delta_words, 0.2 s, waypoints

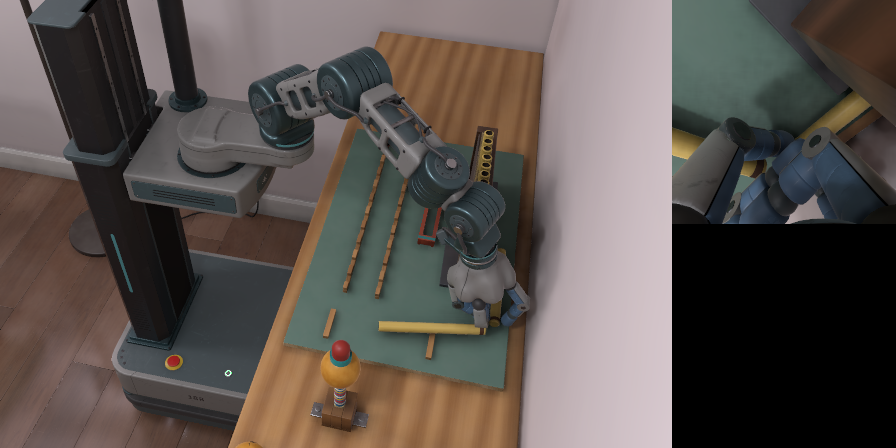R 270 1012 718, 21 98 -5, 95 -22 -22, 18, tips 0 0 152, -23 0 94, 0 37 157, 17 0 122. Base. Camera 1877, 0 73 68, 100 -1 0

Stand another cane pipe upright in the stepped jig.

R down 1 tipaway 0 close 1t500500500i500500504m500500500r507500487
